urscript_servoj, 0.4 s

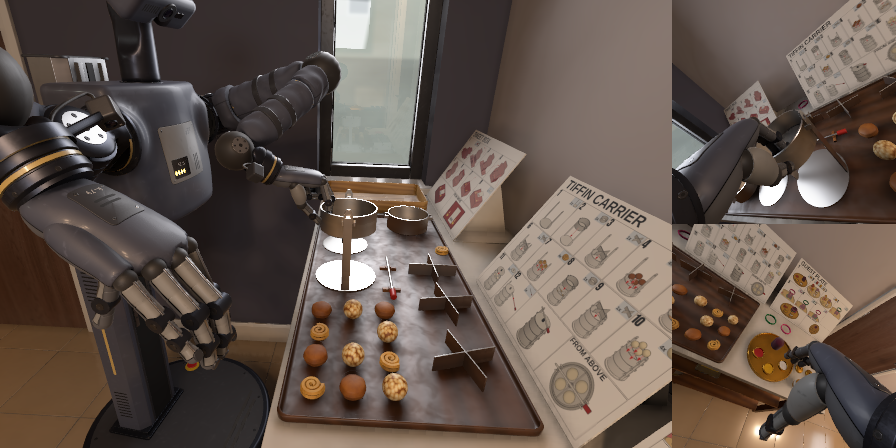R joints 41 123 -41 120 109 -46 9, 382 -476 240, 0 0 -100, 100 0 0, 96, tips 15 -12 123, 21 106 124, 4 106 125, -13 107 122, -28 104 102. L joints 112 -2 -109 121 68 -112 146, 425 1 162, 32 16 -93, -83 -43 -36, 0, tips 16 -39 124, 24 -54 125, 6 -54 126, -10 -43 56, -22 -42 51. Torso joints 628. Base. Camera 574 -708 454, -15 91 -39, 98 18 3
servoj([0.7210, 2.1523, -0.7089, 2.0978, 1.8974, -0.8022, 0.1540]) # right
rq_move(0) # right
set_thumb([0.015, -0.012, 0.123]) # right
set_index([0.021, 0.106, 0.124]) # right
set_middle([0.004, 0.106, 0.125]) # right
set_ring([-0.013, 0.107, 0.122]) # right
set_little([-0.028, 0.104, 0.102]) # right
servoj([1.9490, -0.0370, -1.8947, 2.1158, 1.1826, -1.9542, 2.5508]) # left
rq_move(255) # left
set_thumb([0.016, -0.039, 0.124]) # left
set_index([0.024, -0.054, 0.125]) # left
set_middle([0.006, -0.054, 0.126]) # left
set_ring([-0.010, -0.043, 0.056]) # left
set_little([-0.022, -0.042, 0.051]) # left
set_torso([0.628])
set_base([0.000, 0.000, 0.0000])

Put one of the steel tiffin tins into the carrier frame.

servoj([0.7222, 2.1528, -0.7132, 2.0994, 1.8960, -0.7992, 0.1538]) # right
servoj([1.7227, -0.0582, -1.9865, 2.0758, 0.9831, -2.0130, 2.5924]) # left
set_thumb([0.018, -0.057, 0.117]) # left
set_index([0.022, -0.046, 0.122]) # left
set_middle([0.005, -0.045, 0.121]) # left
set_little([-0.021, -0.041, 0.051]) # left
set_torso([0.629])
set_base([0.000, 0.000, -0.0005])
